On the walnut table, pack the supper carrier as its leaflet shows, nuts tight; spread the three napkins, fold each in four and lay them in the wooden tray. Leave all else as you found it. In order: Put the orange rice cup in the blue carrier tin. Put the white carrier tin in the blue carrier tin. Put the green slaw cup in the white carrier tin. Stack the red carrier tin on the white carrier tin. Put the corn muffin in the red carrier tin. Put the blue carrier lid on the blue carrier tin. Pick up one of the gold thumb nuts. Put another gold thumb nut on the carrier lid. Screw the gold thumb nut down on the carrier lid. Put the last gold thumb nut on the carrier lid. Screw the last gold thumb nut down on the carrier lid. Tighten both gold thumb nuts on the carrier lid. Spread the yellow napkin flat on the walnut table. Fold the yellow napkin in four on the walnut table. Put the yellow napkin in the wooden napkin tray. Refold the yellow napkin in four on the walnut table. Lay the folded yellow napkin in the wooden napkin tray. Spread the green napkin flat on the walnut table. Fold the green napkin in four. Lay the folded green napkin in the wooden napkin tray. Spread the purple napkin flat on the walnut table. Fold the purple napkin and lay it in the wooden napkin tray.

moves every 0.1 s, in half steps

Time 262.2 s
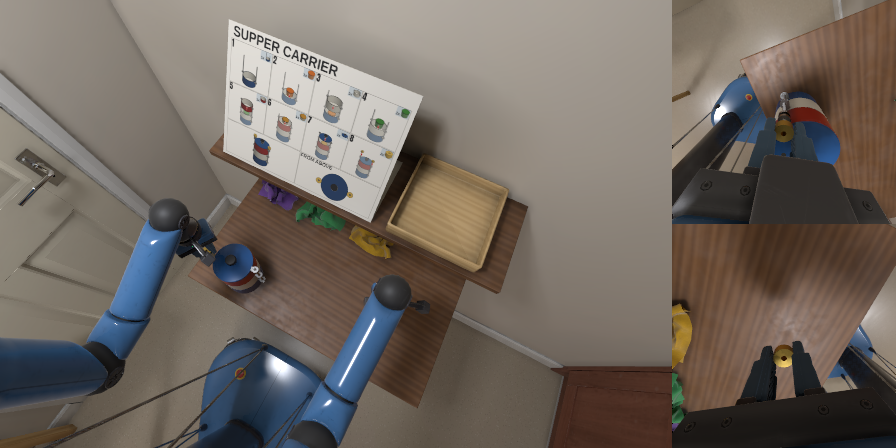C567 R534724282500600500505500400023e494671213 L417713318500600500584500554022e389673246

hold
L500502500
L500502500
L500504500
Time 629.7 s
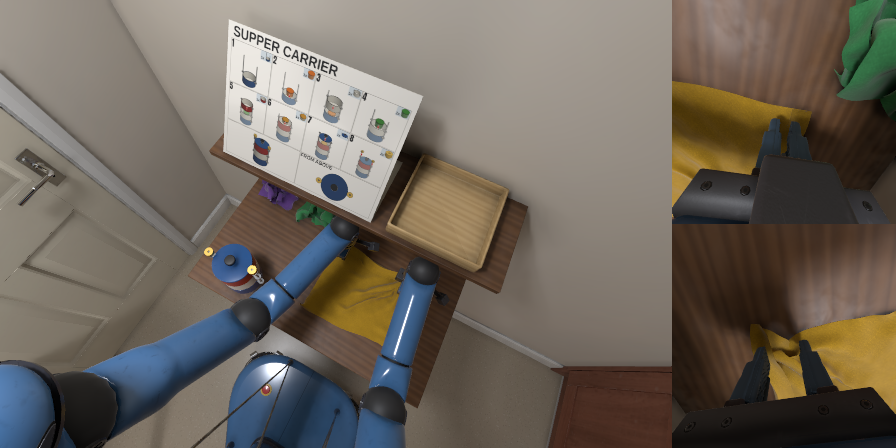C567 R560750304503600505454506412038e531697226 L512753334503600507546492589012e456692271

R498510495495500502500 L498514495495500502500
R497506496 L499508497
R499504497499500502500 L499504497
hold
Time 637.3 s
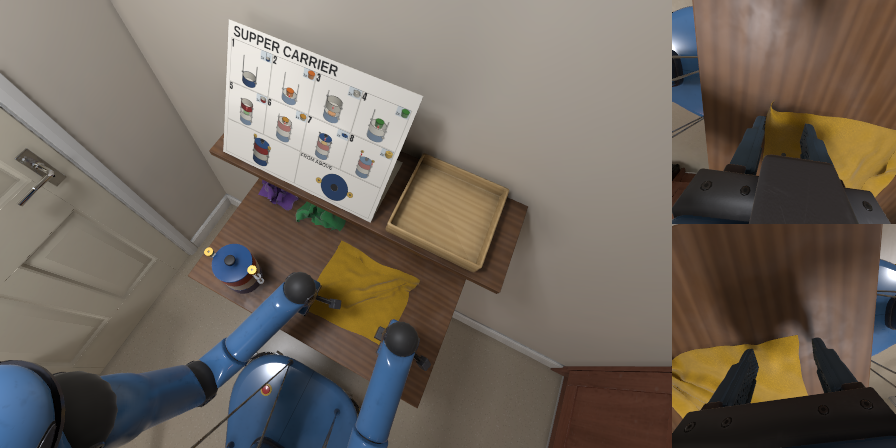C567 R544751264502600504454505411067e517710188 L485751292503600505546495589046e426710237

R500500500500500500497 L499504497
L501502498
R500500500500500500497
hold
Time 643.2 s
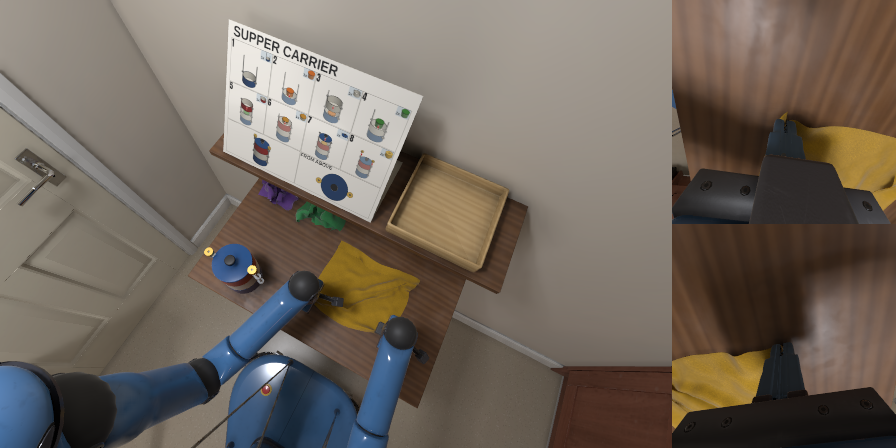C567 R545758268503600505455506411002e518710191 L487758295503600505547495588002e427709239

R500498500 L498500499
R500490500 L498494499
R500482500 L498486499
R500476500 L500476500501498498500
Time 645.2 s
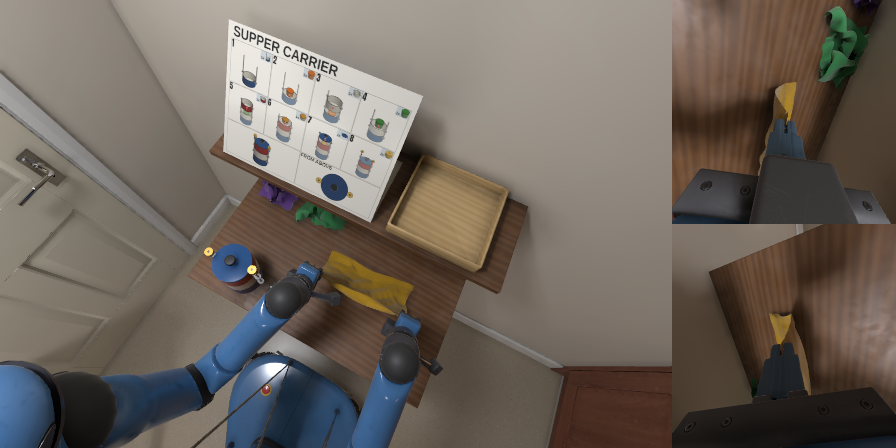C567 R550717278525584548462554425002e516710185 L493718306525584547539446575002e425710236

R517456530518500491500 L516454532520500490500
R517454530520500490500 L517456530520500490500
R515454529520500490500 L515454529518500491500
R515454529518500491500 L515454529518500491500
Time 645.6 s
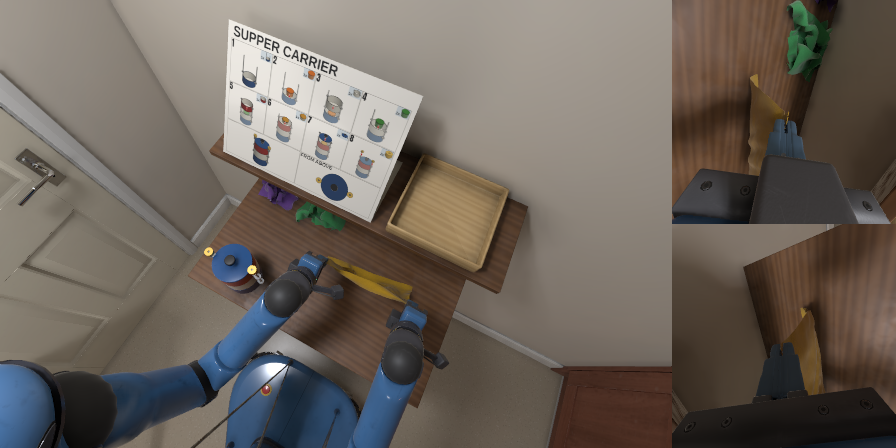C567 R554707284531575559466567434002e516710187 L497708313531575559535434566002e427710238

R516456527518500491500 L515454529518500489500
R514458526518500491500 L514456526518500491500
R511458523518500491500 L511458523517500492500
R509460519517500492500 L510462520517500492500
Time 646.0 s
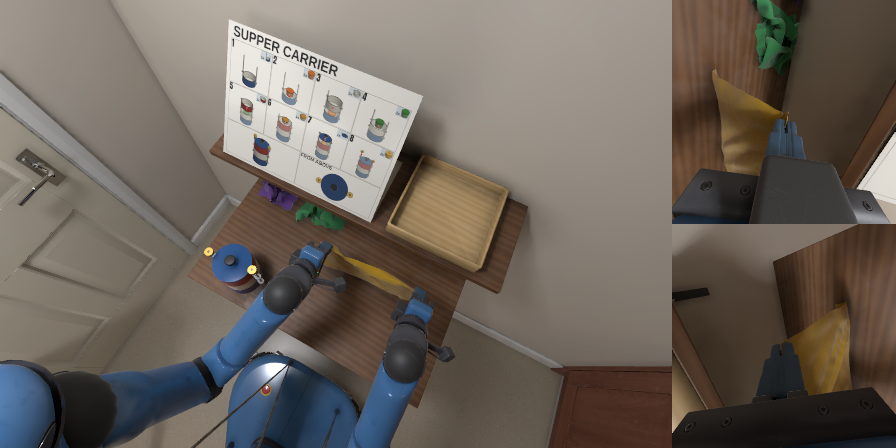C567 R557698290535564568471577443002e517710190 L500698319536564568530423557002e429709240

R508462515514500493500 L509464518515500492500
R507464512514500493500 L507464514515500492500
R507468512514500493500 L506468511514500493500
R506474511511500494500 L505474509511500494500
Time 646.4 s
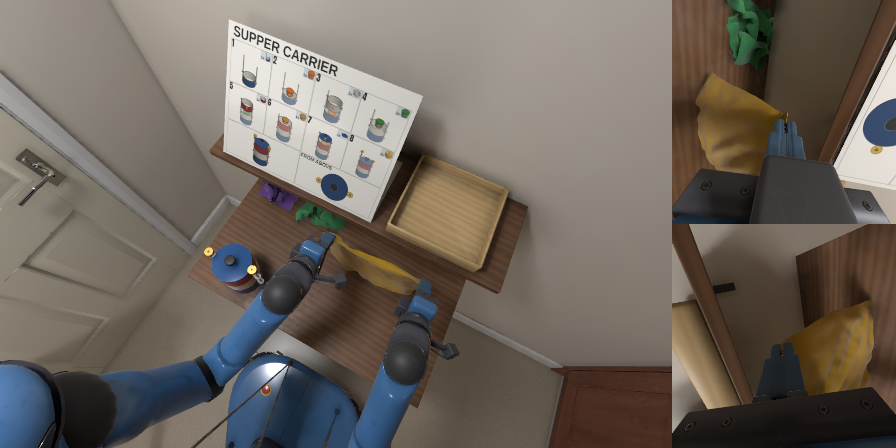C567 R559690293538555575475584451002e518710191 L501691323539554574525416548002e430709240

R503478508509500495500 L505478509509500495500
R502486505506500496500 L502486505506500496500
R501492503504500497500 L501492503
hold
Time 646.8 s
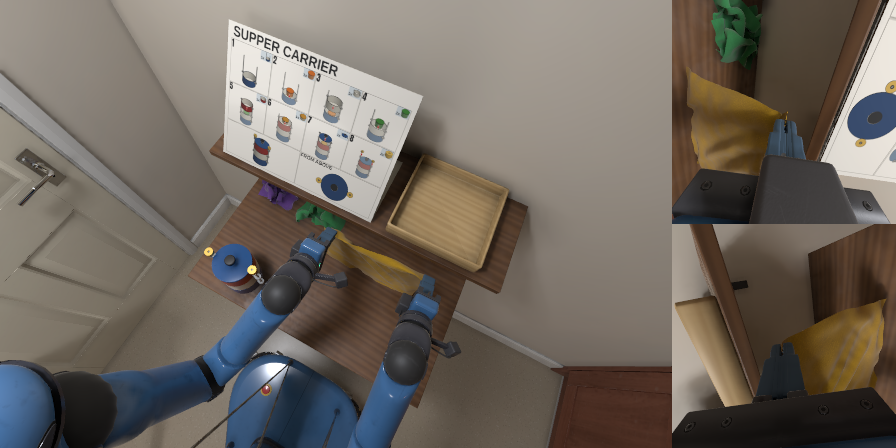C567 R559687295539550577477587455002e518710192 L502687324541550577523413544002e430709240

R500498500 L500498500
hold
hold
hold
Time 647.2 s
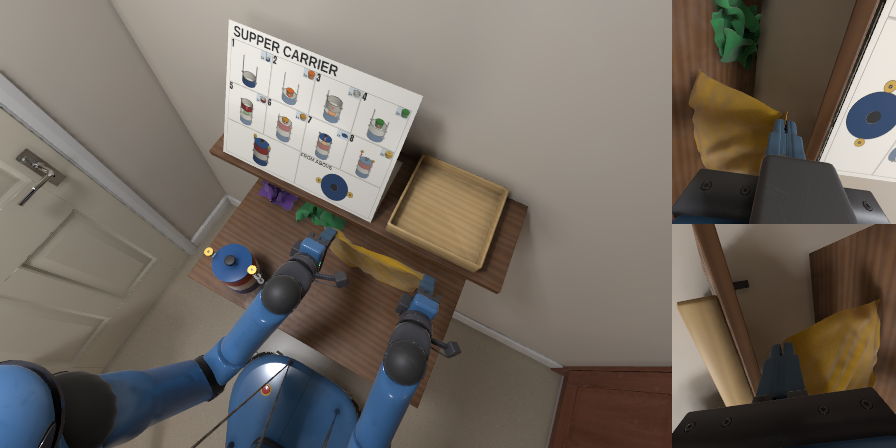C567 R559687295540550577478587456002e518710192 L502687324541550577523413544002e431709240

hold
hold
hold
hold
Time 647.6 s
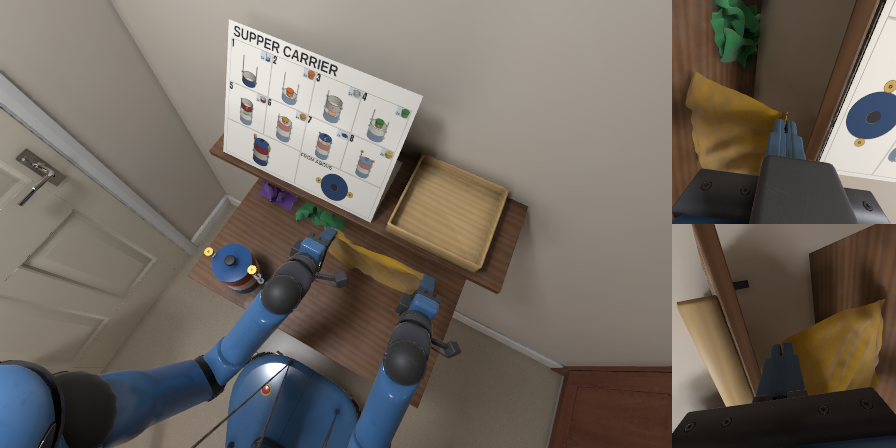C567 R559687295540550577478587456002e518710192 L502687324541550577523413544002e431709240

hold
hold
hold
hold
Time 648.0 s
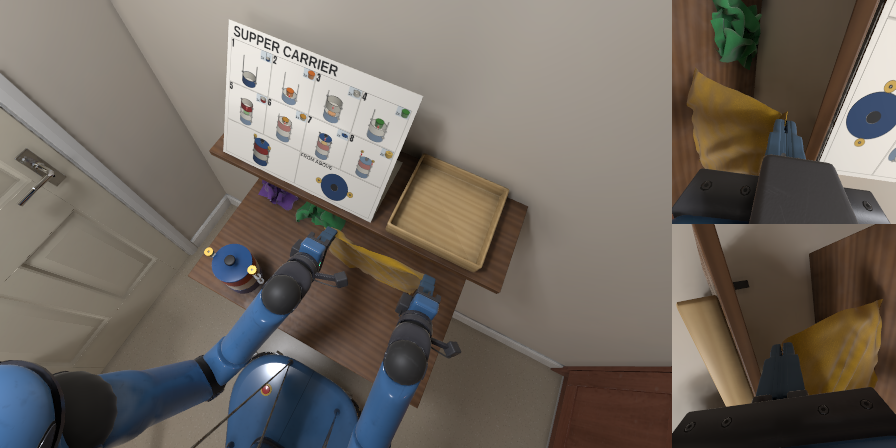C567 R559687295540550577478587456002e518710192 L502687324541550577523413544002e431709240

hold
R497500492 L496500494
R477500459 L477500459
R464498435 L464500435
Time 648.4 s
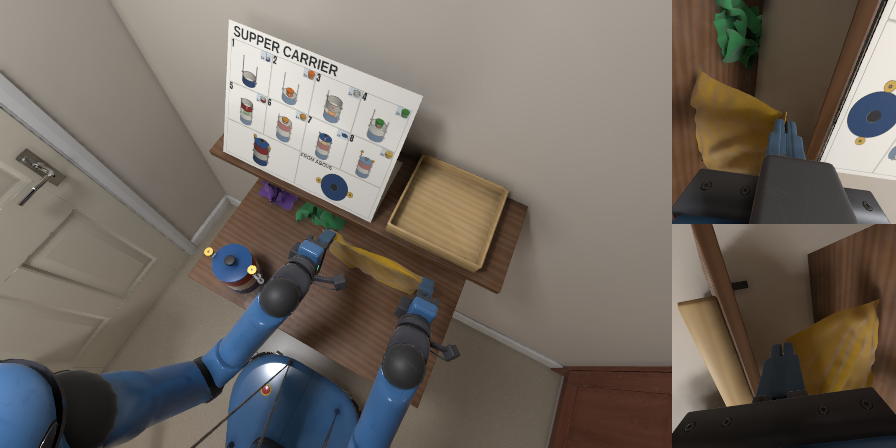C567 R557687291540550577478587455002e516710188 L500687321540550577523413544002e428710238

R492496485 L492496483
R523498541 L523496541
R510504516 L510502516
R481506465 L481506465
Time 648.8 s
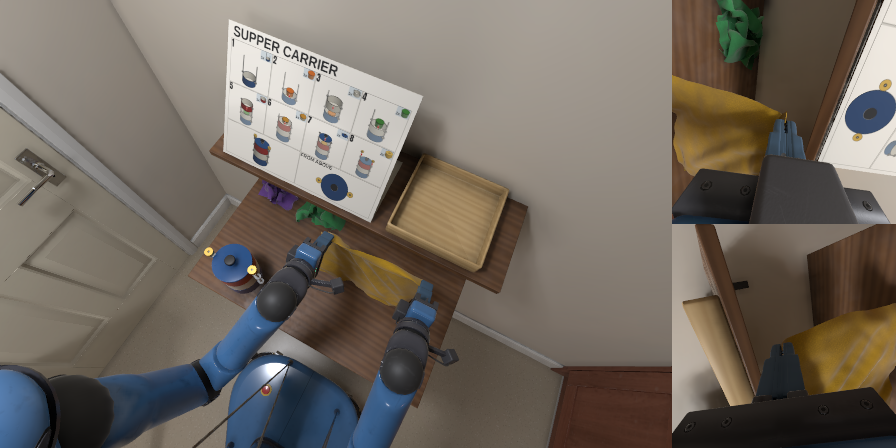C567 R557686291540549577478587456002e516710188 L500686321540549577523413544002e428709238

R493498488 L494500489
R517492534 L517492534
R505496509 L503496508
R480504462 L480504462
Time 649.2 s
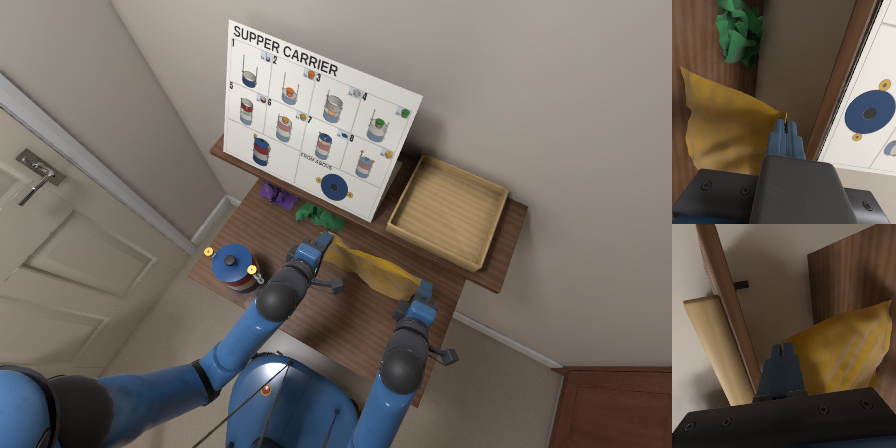C567 R557686291540549577478587456002e516710188 L500686321540549577523413544002e428709238

R495502491 L497502492
R522496539 L521496541
R507498510 L505498509
R478504461 L479504459
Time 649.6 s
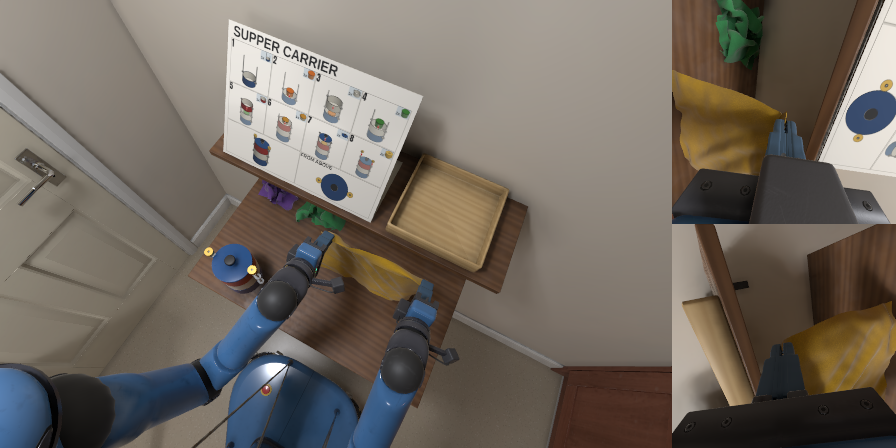C567 R557687291540550577478587455002e516710188 L500687320540550577523413544002e428709238

R494500489 L494500489
R524494544 L523494546
R527498550 L526498552
R514504526 L514504526
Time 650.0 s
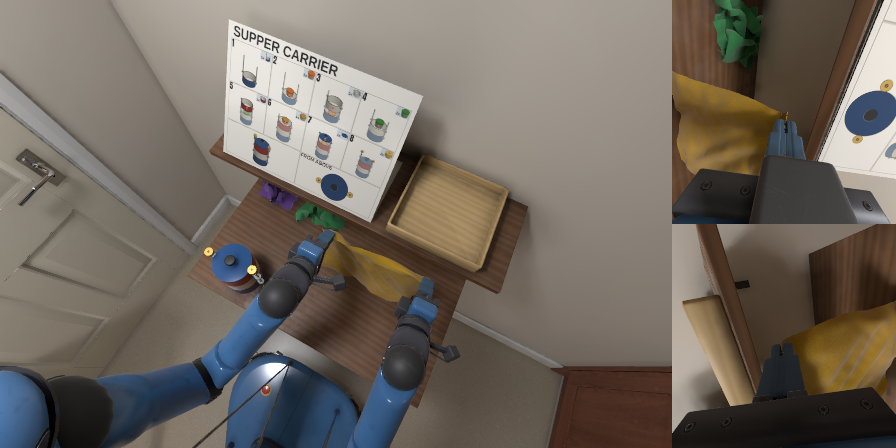C567 R559686294540550577478587456002e517710191 L501687323541550577523413544002e430709240

L504502506
hold
hold
hold
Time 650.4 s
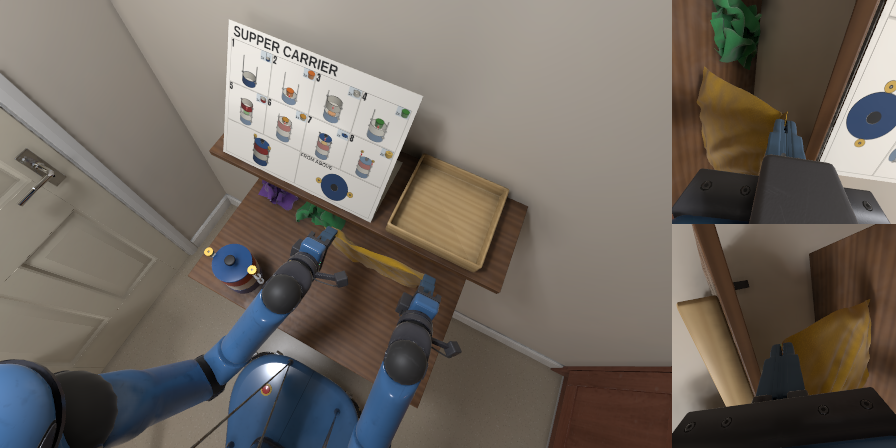C567 R559687295540550577478587456002e518710192 L502687324541550577523413544002e431709241

hold
hold
hold
hold
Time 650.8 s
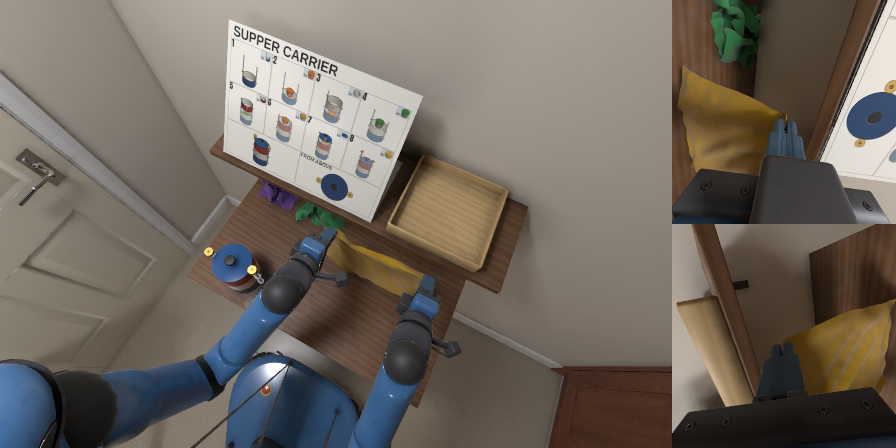C567 R559687295540550577478587456002e518710192 L502687324541550577523413544002e431709240

hold
hold
hold
R500500500 L501500498
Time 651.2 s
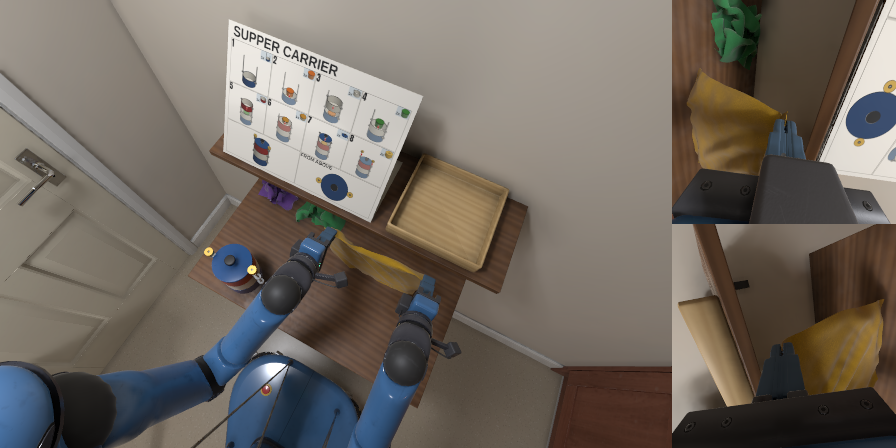C567 R559687295540550577478587456002e518710192 L502687324541550577523413544002e431709240

hold
hold
R498498499 L498498499
hold
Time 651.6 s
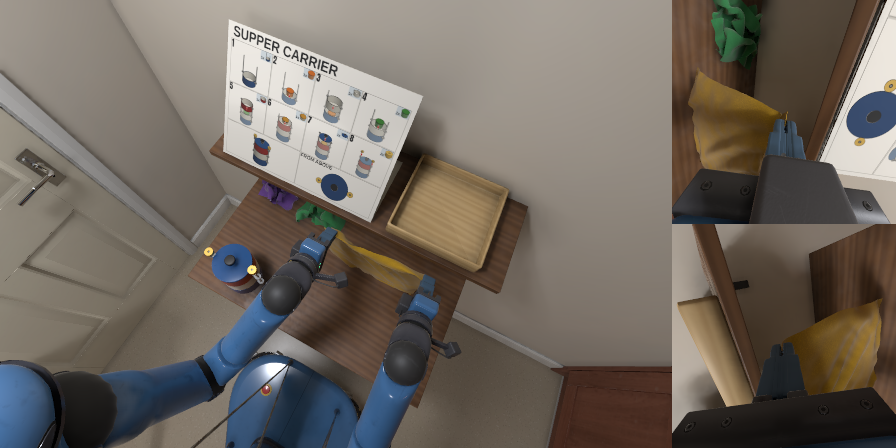C567 R559687295540550577478587456002e518710192 L502687324541550577523413544002e430709240

hold
hold
hold
hold
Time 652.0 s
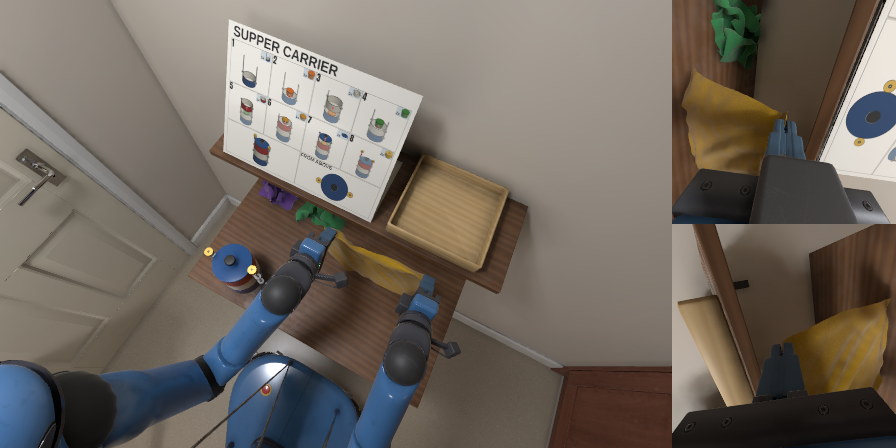C567 R559687295540550577478587456002e518710192 L502687324541550577523413544002e430709240

hold
hold
hold
hold
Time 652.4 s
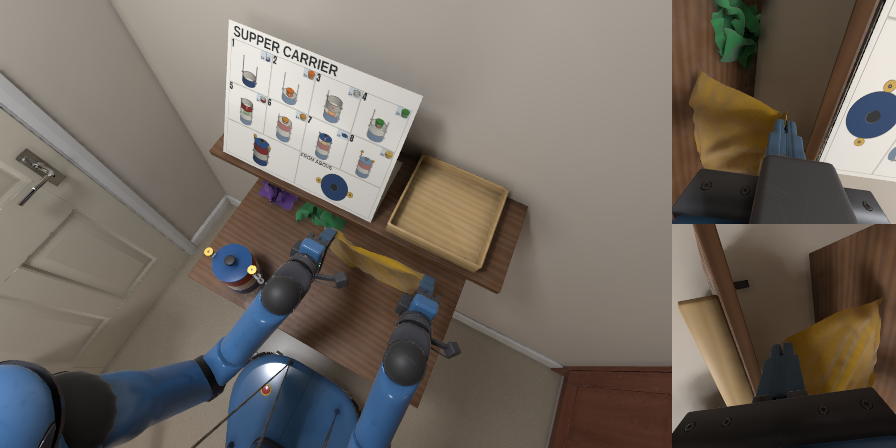C567 R559687295540550577478587456002e518710192 L502687324541550577523413544002e430709240

hold
hold
hold
hold
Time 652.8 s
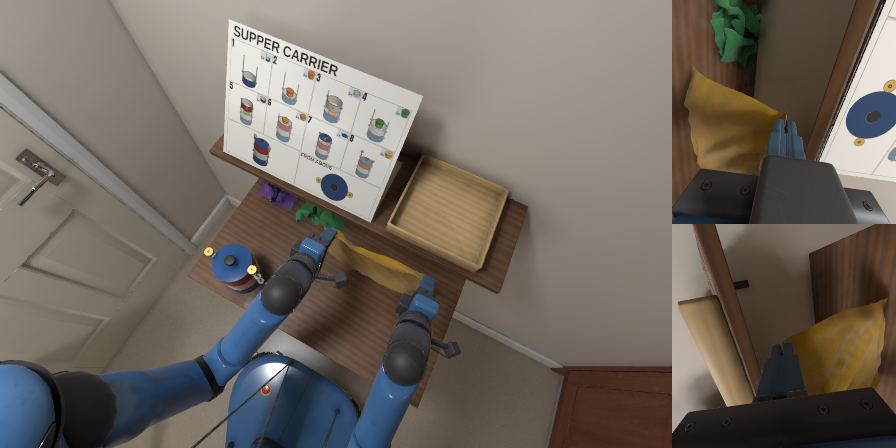C567 R559687295540550577478587456002e518710192 L502687324541550577523413544002e430709240

hold
hold
hold
hold
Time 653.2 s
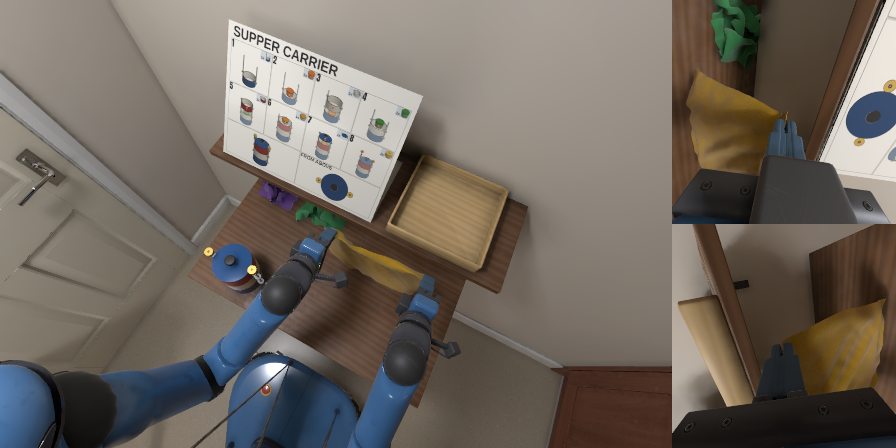C567 R559687295540550577478587456002e518710192 L502687324541550577523413544002e430709240

hold
hold
R501502503 L501502503
R504504506 L504504506
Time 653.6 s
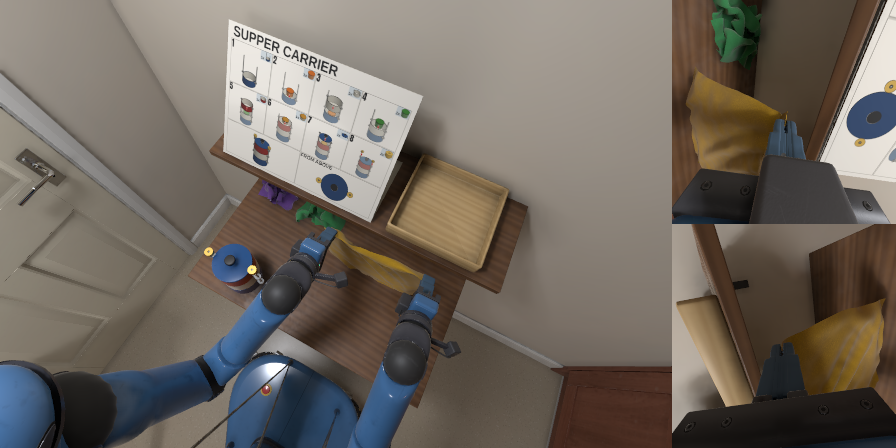C567 R559687295540550577478587456002e518710192 L502687324541550577523413544002e430709240

R506506511 L506506511
R508510515 L508508517
R511512518 L510510520
R512512521 L512512521
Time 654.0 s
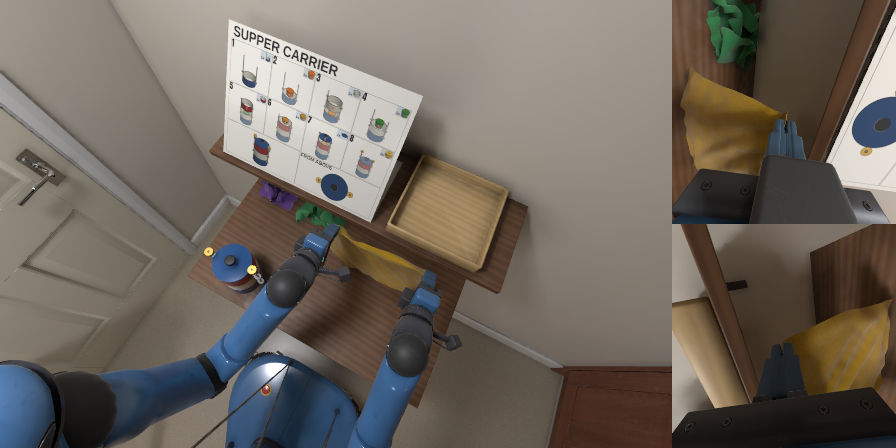C567 R561689299540550577478587456002e518709193 L504689328540550577523413544002e432709242

R510512520 L513512519
R511512518 L511514518
R511512518 L509514519
R508514517 L508512517
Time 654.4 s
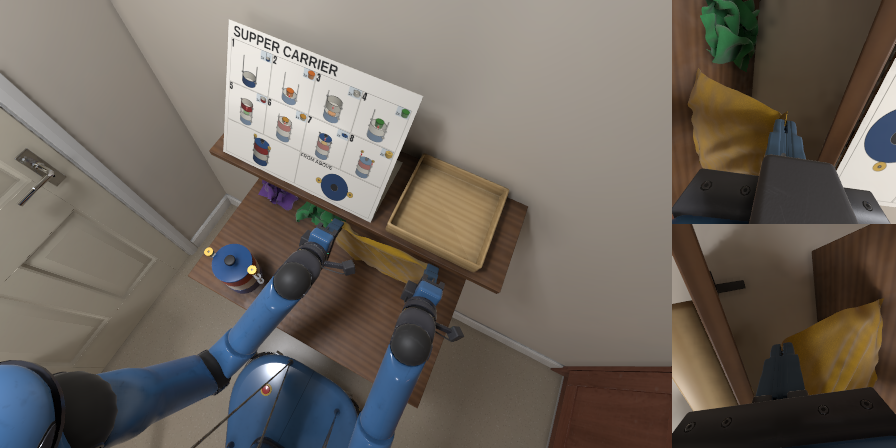C567 R564692303540550577478587456002e519709196 L506693332540550577523413544002e433708243

R503516508497500501500 L505512509497500501500
R499516497495500502500 L501516498495500502500
R494518489494500504500 L493520488494500504500
R490522480491500505500 L488522479491500505500
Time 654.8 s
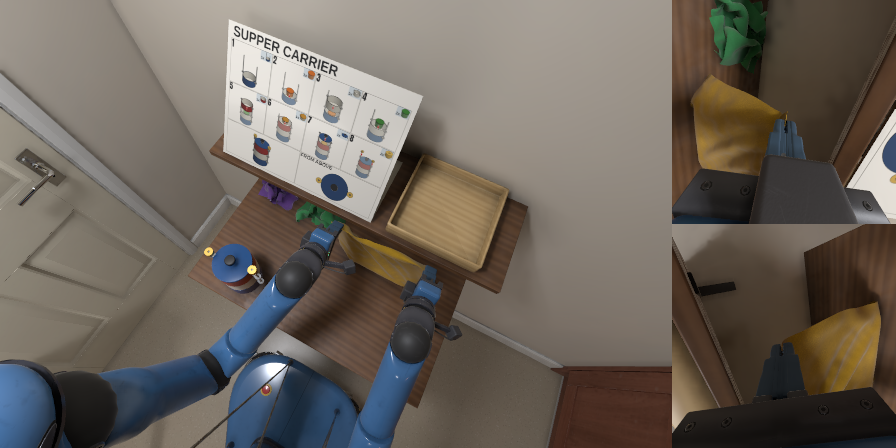C567 R563696302539554575476584452002e519709196 L506697332539554575525416548002e433708244

R486526474489500506500 L487526472489500506500
R483532470488500507500 L486532469488500507500
R482538467488500507500 L484538468488500507500
R483540466486500507500 L482540467486500507500
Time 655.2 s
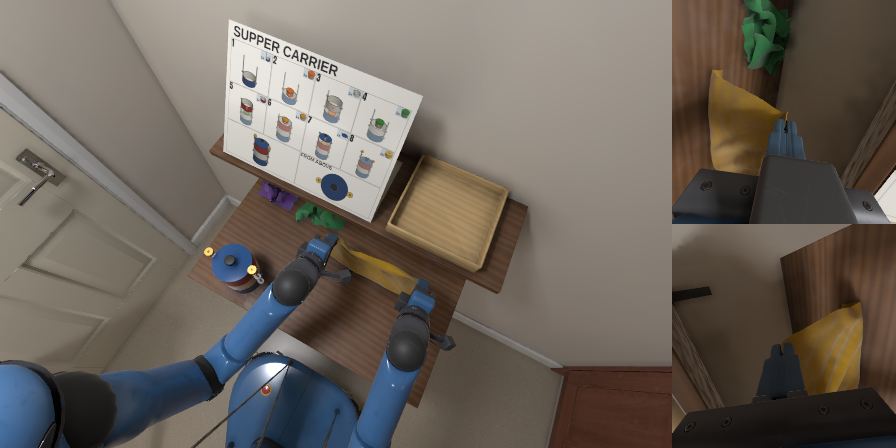C567 R560703296536561570472579445002e518710191 L503703326537561570528421554002e430709241

R481540465486500507500 L481540465486500507500
R481540465486500507500 L481540465486500507500
R481540465486500507500 L481542465486500507500
R481540465485500508500 L481540465488500507500
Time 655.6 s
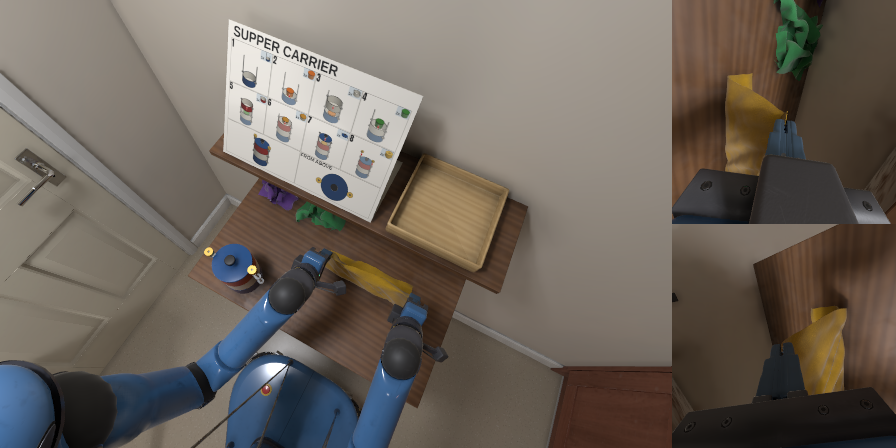C567 R556713288532571562468570436002e516710185 L498713317533571562533430563002e426710237

R483540466487500509500 L481540465488500507500
R484540464488500507500 L481540465486500507500
R483540466486500507500 L481540465485500508500
R480538467486500507500 L483538466485500508500
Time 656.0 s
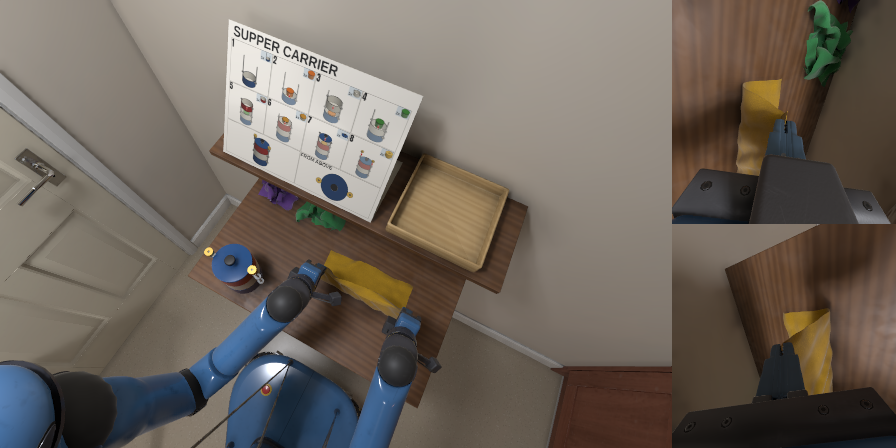C567 R552722280528579555464561430002e514710180 L494722309529579555536438570002e421710233

R481538465486500507500 L483538466485500508500
R483538466483500508500 L483538466485500508500
R483538466482500509500 L483538466483500508500
R481538465482500509500 L481538465482500509500
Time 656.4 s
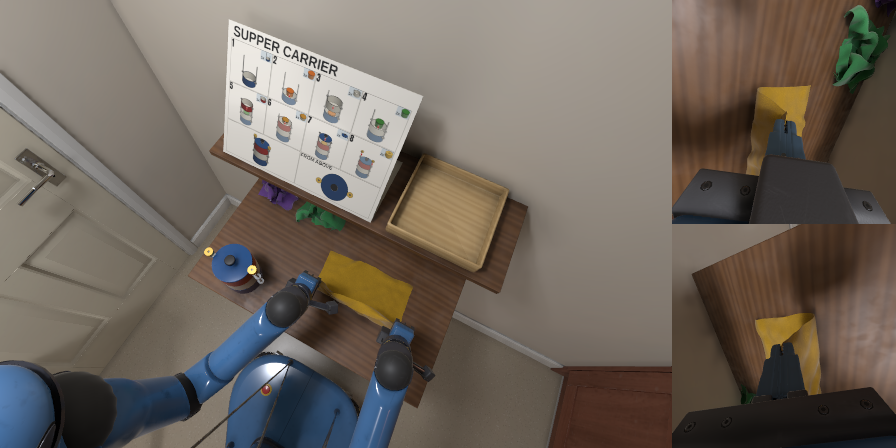C567 R548729273524586546461552424002e513710176 L491730302524585546539448576002e418710231

R481538465482500509500 L481536465482500509500
R481536465482500509500 L481536465482500509500
R481536465482500509500 L481536465482500509500
R481536465482500509500 L481536465482500509500
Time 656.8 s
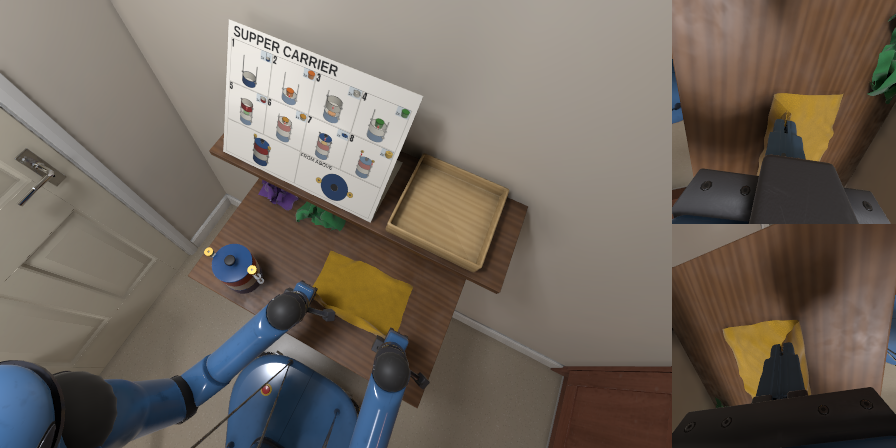C567 R544739264517593533458537417002e512710173 L487739294517593533543463582002e416710229

R481536465482500509500 L481536465482500509500
R481536465482500509500 L481536465481500509500
R483534466482500509500 L482534467482500509500
R485532466482500509500 L484532468482500509500
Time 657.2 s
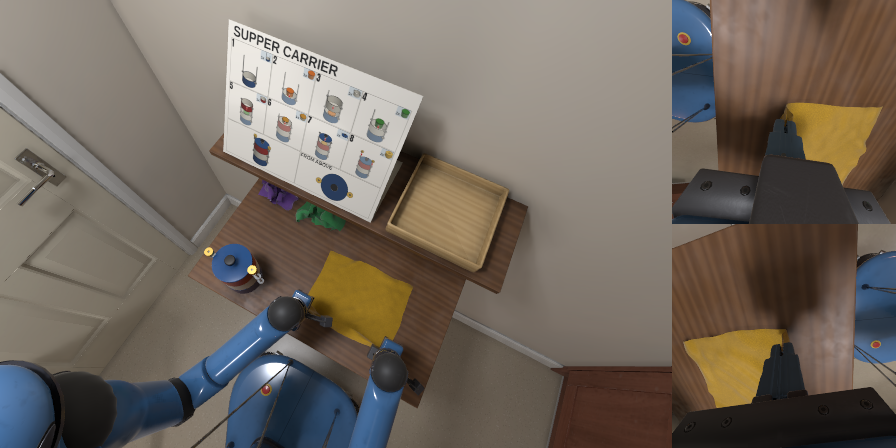C567 R540747257510597520456522413002e511710171 L483747286511597520545477586002e415710228

R485528471483500508500 L485528471483500508500
R487524476485500508500 L487526476485500508500
R490520480485500508500 L489522482488500507500
R492518483486500507500 L492518483486500507500
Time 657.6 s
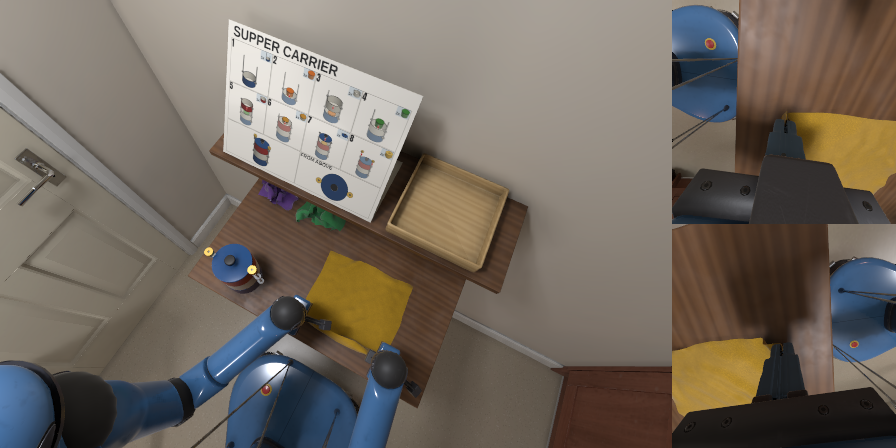C567 R537752251504600508455510411002e511710172 L480752281505599509546490588002e415710228

R493516488489500506500 L493514486489500506500
R495514491491500505500 L495514491491500505500
R499514497494500504500 L499514497492500503500
R501512503495500502500 L502512501495500502500
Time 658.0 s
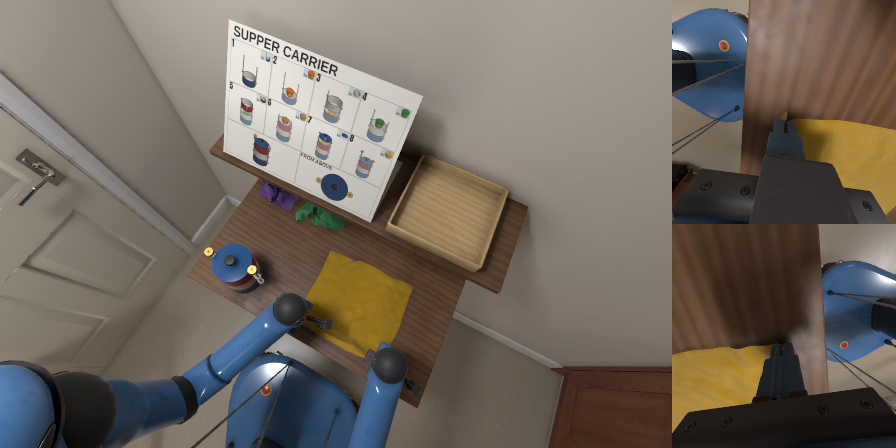C567 R536755250501600503454503411002e512710173 L479755279502600503546497589002e416710229

R501512503 L501510503496500503500
R501510503497500501500 L501510503
R502506501 L501508503
R502502501
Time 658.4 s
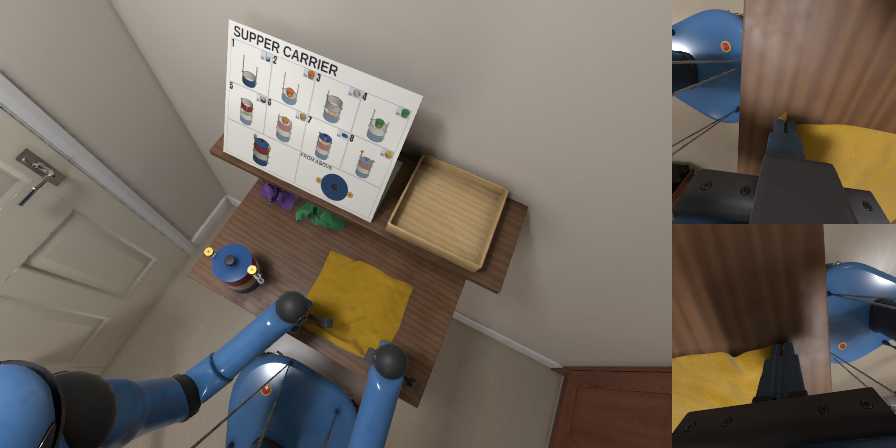C567 R537757251501600500454501411002e512710175 L479757280501600501546499589002e418710230

L500500500498500499500
L500500500
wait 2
R500500500
L500500500
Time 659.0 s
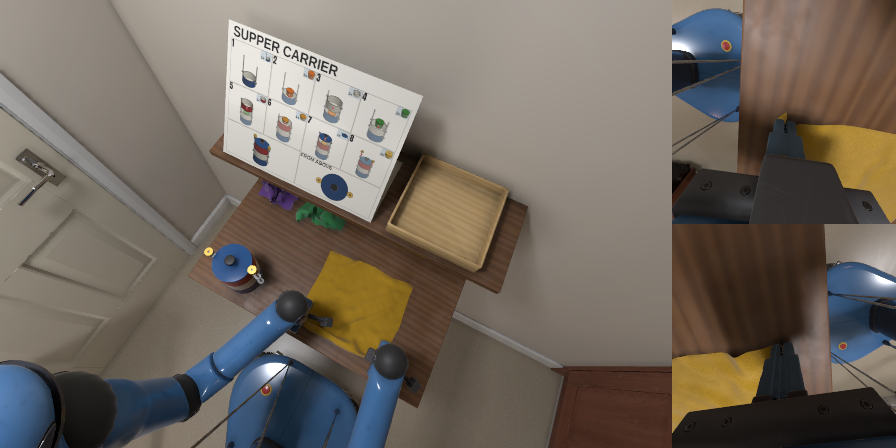C567 R537757251501600501454501411002e512710175 L479757280501600500546499589002e418710230

R501502503 L502500501
hold
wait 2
L500502500
hold
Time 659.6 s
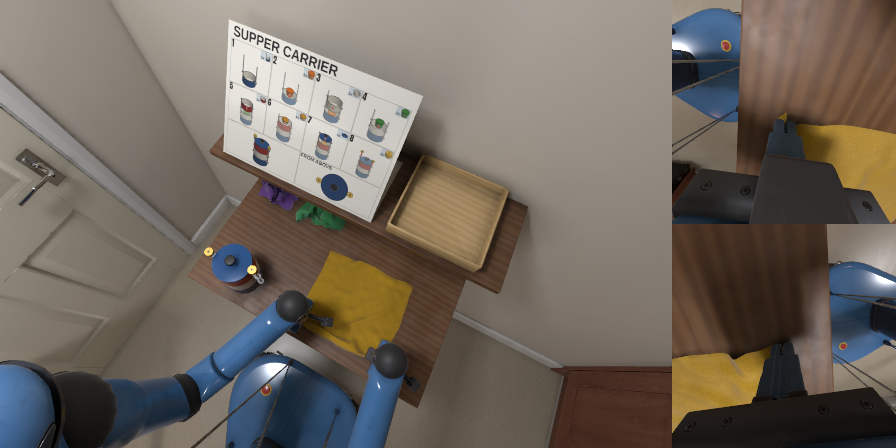C567 R537757251501600501454501411002e512710175 L480758280501600500546499589002e418710230

R499500497499500502510 L498504499500500500510
R495500491 L496504494
R494500489500500500515 L493502490499500502516
R495500491 L493504490
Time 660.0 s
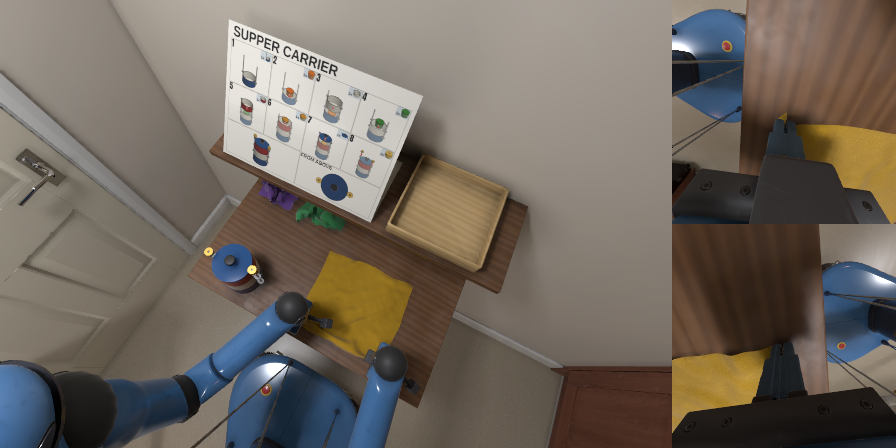C567 R536758250500600500454500411002e512710174 L479758279501600500546499589002e417710230

R496500494500500500521 L495504491500500500521
R497500496 L494502493
R497500496500500500506 L496502494500500500506
R498500495 L496502494
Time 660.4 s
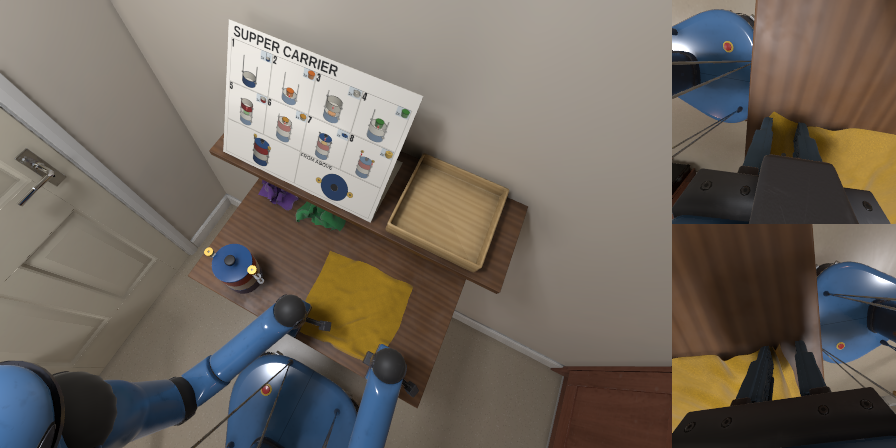C567 R536758248500600501454501411029e512710173 L478758278501600501546499589029e416710229

R498500495500500500505 L496502494500500500505
R496500494 L497502492
R496500494500500500506 L497502492499500502506
R496498494 L496502494
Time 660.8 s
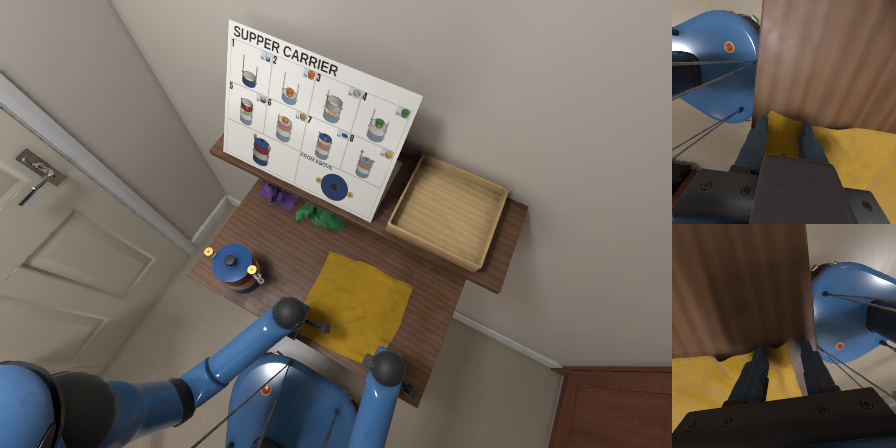C567 R535758247500600501454501411040e511710171 L478758276500600501546499589040e415710228

L497502496
R499500497 L497500496
hold
hold
hold
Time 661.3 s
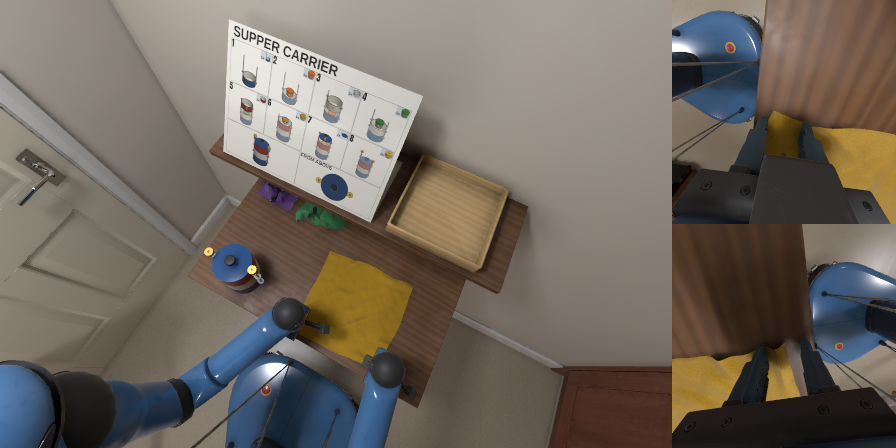C567 R535758246500600501454501411040e511710170 L477758276500600501546499589040e414710228

R500496500 L500498500
R501492503 L500494500501500498500
R501486503501502498500 L502486501
R500482500503502499500 L501482503503500499500
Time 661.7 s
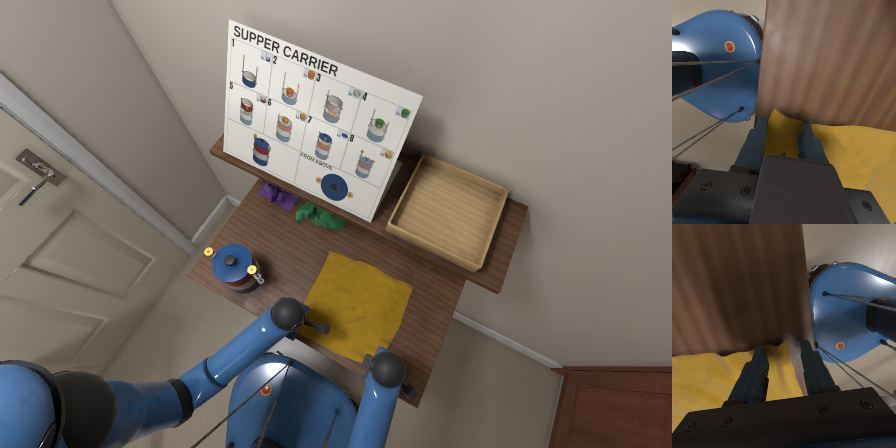C567 R535755247501600501454502411040e511710171 L478756276501600501546498589040e414710227

R500480500503500499500 L501478503503500499500
R501478503504500497500 L500478500503500499500
R501478503 L502478501503500499500
R500482500503500499500 L501480503503500499500
